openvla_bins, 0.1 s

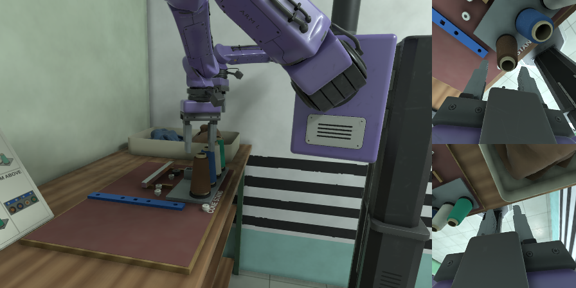R 16 -139 1104, 2 99 15, 37 -15 92, 32. L -43 8 720, -3 97 23, 95 -5 32, 53. Base. Camera 341, 3 -97 -23

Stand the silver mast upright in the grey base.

120 135 119 122 141 127 87 123 127 113 128 122 127 137 128 128 128
